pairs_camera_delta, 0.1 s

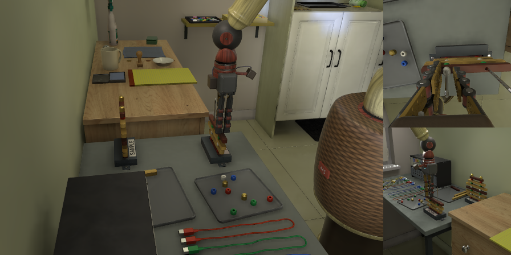R 92 -8 1058, -2 89 46, -20 -46 87, 22. Base. Camera 1384, 3 -89 -46

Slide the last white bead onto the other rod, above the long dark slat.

position x=+0 y=+0 z=+0 grip=+4 | base forward=+0 left=+0 turn_left=+0.0
